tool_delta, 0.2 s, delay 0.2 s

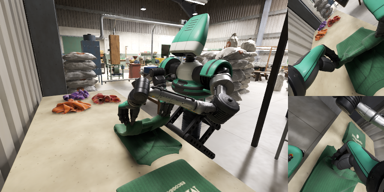R 120 301 674, -6 99 9, 47 11 -88, 0, tips 15 35 124, 22 48 125, 3 48 126, -13 47 121, -28 49 109. L -52 300 576, -4 100 9, 48 10 -87, 0, tips 13 -44 123, 23 -54 125, 4 -56 125, -13 -50 122, -28 -52 109. Base. Camera 1268, 0 29 96, 100 -1 0

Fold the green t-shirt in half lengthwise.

R500532537505500500500t505539480i496479488m502489494l500501500 L500532538505500500500t507468481i497517492m501512495r500500500 B500500500
